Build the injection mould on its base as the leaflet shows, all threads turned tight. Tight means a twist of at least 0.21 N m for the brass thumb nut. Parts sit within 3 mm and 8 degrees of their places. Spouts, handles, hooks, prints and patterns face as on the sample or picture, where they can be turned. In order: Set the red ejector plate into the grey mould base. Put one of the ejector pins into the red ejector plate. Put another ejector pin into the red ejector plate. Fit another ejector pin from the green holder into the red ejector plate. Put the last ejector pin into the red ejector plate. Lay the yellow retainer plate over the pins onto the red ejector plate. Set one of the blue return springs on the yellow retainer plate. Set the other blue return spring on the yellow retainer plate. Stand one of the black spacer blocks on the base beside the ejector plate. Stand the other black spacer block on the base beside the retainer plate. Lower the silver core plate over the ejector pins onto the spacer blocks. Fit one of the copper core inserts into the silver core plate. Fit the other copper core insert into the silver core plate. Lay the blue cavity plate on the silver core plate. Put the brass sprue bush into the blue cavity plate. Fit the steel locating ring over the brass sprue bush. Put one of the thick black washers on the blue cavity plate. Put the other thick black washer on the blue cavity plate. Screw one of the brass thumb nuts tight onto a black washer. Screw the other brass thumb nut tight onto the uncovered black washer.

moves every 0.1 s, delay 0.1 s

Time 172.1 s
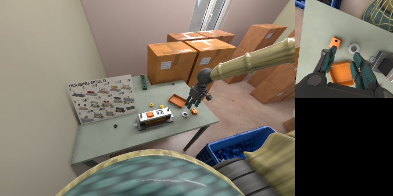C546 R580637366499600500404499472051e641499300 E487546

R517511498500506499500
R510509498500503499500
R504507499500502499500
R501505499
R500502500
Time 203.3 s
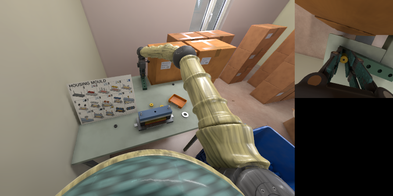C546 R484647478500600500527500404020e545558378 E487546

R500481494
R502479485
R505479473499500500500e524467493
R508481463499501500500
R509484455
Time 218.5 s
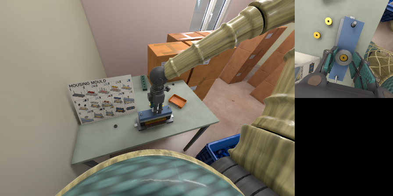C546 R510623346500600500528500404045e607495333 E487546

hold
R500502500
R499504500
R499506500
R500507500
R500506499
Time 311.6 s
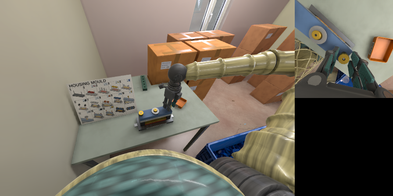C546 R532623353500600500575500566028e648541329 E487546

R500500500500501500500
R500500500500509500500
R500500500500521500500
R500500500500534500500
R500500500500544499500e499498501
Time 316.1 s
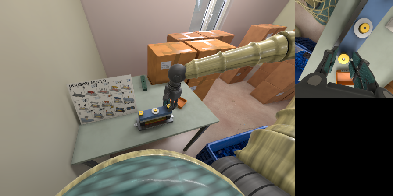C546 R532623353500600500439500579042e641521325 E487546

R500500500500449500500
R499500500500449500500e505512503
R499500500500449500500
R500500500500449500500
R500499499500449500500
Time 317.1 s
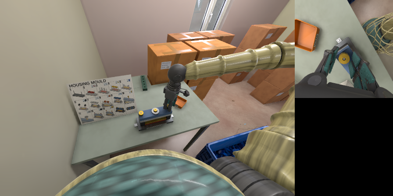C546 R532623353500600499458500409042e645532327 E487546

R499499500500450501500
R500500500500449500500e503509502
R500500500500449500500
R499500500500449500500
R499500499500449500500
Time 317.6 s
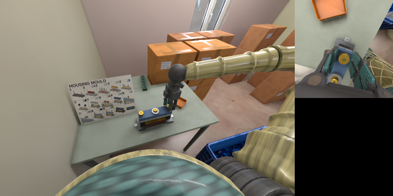C546 R532623353500600500542500409042e646536328 E487546

R499500499500449500500
R500499500500449500500e503509501
R500499500500449500500
R500500500500449500500
R499500500500449500500
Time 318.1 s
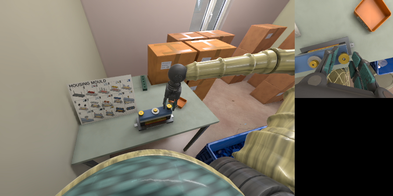C546 R532623353500600500599500484042e647539328 E487546

R499500500500450500500
R499500500500458500500
R500500499500469500500
R500500499500483500500
hold
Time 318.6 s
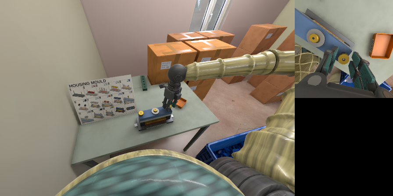C546 R532623353500600500577500564042e648541329 E487546

hold
R499500500500500500477
hold
hold
hold
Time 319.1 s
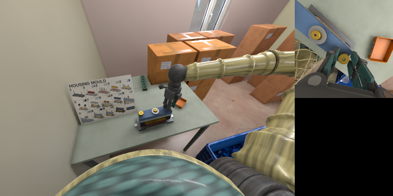C546 R532624353500600500575500566028e648541329 E487546

R500499500500501500500
R500499500500510500500
R500499500500522500500e500501500
R500499500500535500500
R500499500500546500500
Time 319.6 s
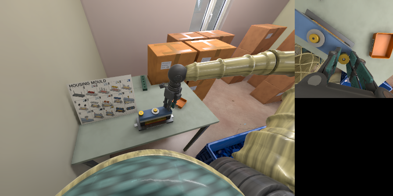C546 R532624353500600500589500546027e648541329 E487546

R500499500500550500500
R500499500500551500500
R500499500500551500500e498496499
R499499500500551500500
R499499500500551500500
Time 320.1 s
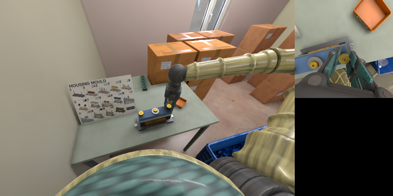C546 R532624353500600500593500464027e647538328 E487546

R499499500500551500500
R499499500500551500500e498495499
R499500500500551500500
R499500500500550500500
R499500500500551500500
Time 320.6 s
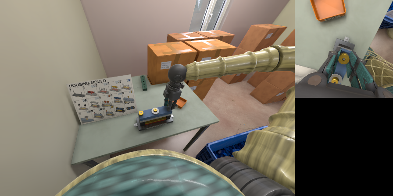C546 R532623353500600500513500401027e646534328 E487546

R499500500500552500500e498494499
R499500500500551500500
R499500501500550500500
R499500501500550499500
R499500501500551500500e497493499
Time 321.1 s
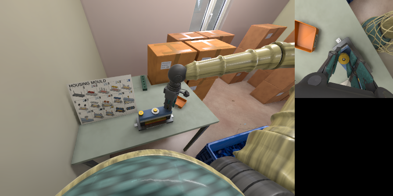C546 R532624353500600500432500426027e644531327 E487546

R499500501500551500500
R499499501500551499500
R499500501500551500500e497492499
R499500501500551500500
R500500501500551500500
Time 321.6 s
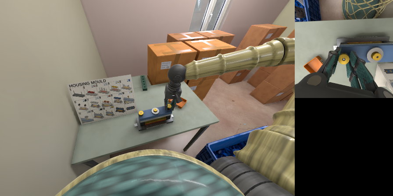C546 R532624353500600500401500515027e643526326 E487546

R500500501500551500500e496491497
R500500501500551499500
R500500500500550500500
R500500500500544500500e496491498
R500499500499533499500
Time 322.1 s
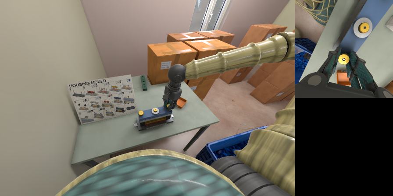C546 R532624353499600500456500590027e640520325 E487546

R500499500500520500500
R500499500500508500500
hold
hold
R500499500499499500515
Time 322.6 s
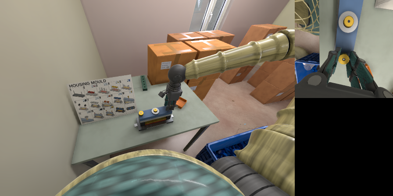C546 R532624353499600500488500599027e639518324 E487546

hold
R499500500500500500500
R499500500
R499500500500496500500
R500500500500486500500
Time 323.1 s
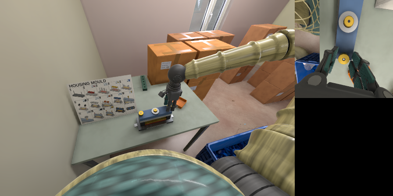C546 R532624353499600499488500599042e639518324 E487546

R500500500500474500500
R500500500500462500500e505511502
R500500499500453500500
R500500499500450500500
R499499500500449500500
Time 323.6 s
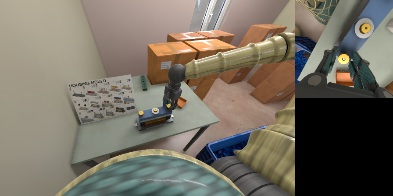C546 R532624353500600499437500577042e641522325 E487546

R499500500500449500500e506513503
R500500500500449500500
R500500500500449501500
R500500500500449501500
R499500500500449500500
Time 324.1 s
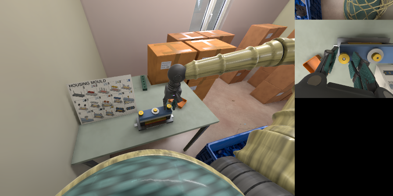C546 R532624353500600500400500491042e643527326 E487546

R499500500500449500500e503509503
R500500500500449500500
R500500500500449500500
R499500499500450500500
R499499499500449500500e504510501
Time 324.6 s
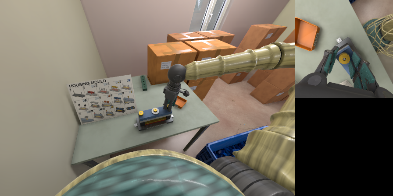C546 R532624353500600500460500408042e645532328 E487546

R500499500500449500500
R501500500499449500500
R499500500500450500500
R499500500500450500500
R499500499500449500500
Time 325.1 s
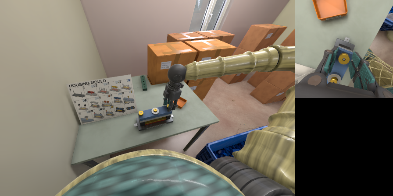C546 R532624353500600500553500415042e646536328 E487546

R500500500500449501500e503509500
R500500500500449500500
R500500500500450500500
R499499500500450500500
R499499500500449500500e502508502
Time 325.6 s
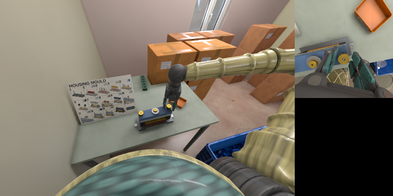C546 R532624353500600500600500496042e647539328 E487546

R499500499500450500500
R500501500500459500500
R500500500500471500500
R499499499500484500500
hold
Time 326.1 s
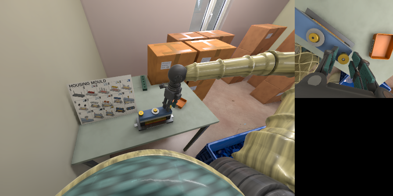C546 R532624353499600500576500565042e648542329 E487546

hold
R500500500500500500477
hold
hold
hold
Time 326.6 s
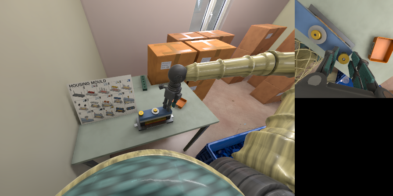C546 R532624353499600500575501566028e648542329 E487546

R500500500500502500500
R500499500500512500500
R500500500500524500500
R500500500500536499500
R500500500500546499500
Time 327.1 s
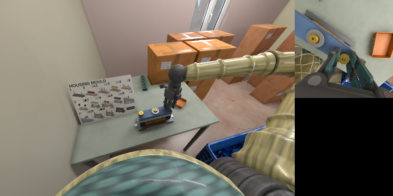C546 R532624353499600500586501551027e648541329 E487546

R500500500500550500500e499498499
R500500500500551500500
R500500500500551499500
R500500500500551499500
R499500500500551499500
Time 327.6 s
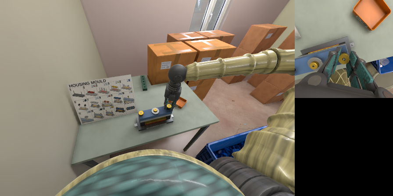C546 R532624353499600500588501453027e647538328 E487546

R499500500500551499500e498495501
R499500500500550499500
R499500500499550499500
R499500500499551500500
R499500500499551500500
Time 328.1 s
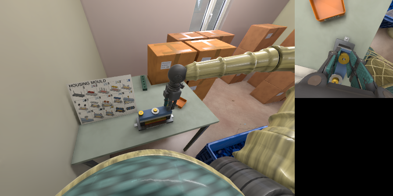C546 R532624353500600500511500401027e646534328 E487546

R499500500499551500500e497494500
R499500500499551500500
R499500501499551500500
R499500501499552500500
R499500501499551500500e497494499
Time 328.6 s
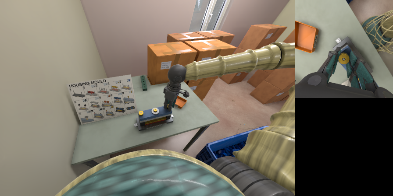C546 R532624353500600500424500435027e644530327 E487546

R499500501500551500500
R499500501500551500500
R499500500500551500500e497493499
R499500500500551500500
R500500500500551500500
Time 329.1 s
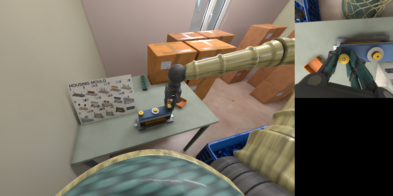C546 R532624353500600500401500516027e643526326 E487546

R499500500500551500500
R499500500500552499500e495490499
R499500500500551499500
R499500500500543500500
R499500500500532500500
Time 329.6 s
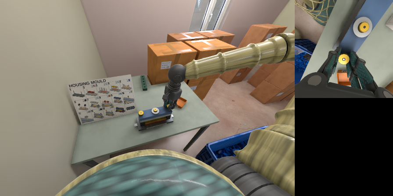C546 R532624353499600500458500591027e640521325 E487546

R500500500500518500500
R500500500500507500500
hold
hold
R499500500500500500515
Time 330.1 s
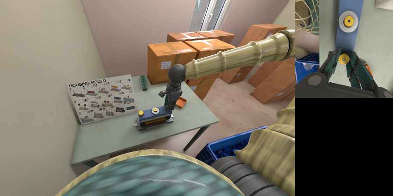C546 R532624353499600500488500599027e639518324 E487546

R500500500
hold
R499499500
R499499500500495499500
R499500500500485500500
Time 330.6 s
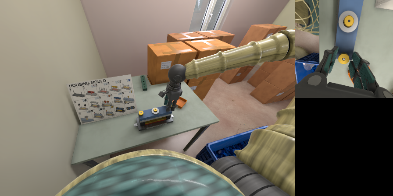C546 R532624353500600500485500599042e639518325 E487546

R499500500500473500500
R500500499500461500500e505511503
R500500499499453500500
R500500500500449500500
R500500500500449500500
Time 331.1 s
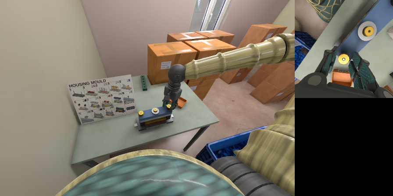C546 R532624353500600500422500562042e641523326 E487546

R500500500500449500500e506513502
R500500500500449500500
R500500500500449500500
R499499500500449500500
R499500499500449501500
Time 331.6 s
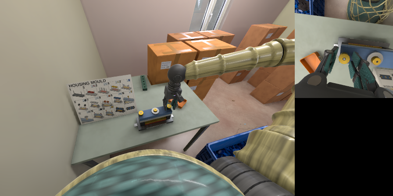C546 R532624353500600500405500470042e643528327 E487546

R500500500499449501500e505512502
R500500500500449500500
R499500500500450500500
R499500499500450500500
R499499500500449500500e504509501
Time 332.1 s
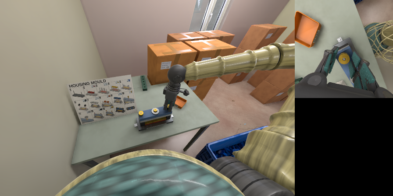C546 R532624353500600500471500404042e645533328 E487546

R500500500500449500500
R500501500500449500500
R499499500500449500500
R499499499500449500500
R500500500500449500500
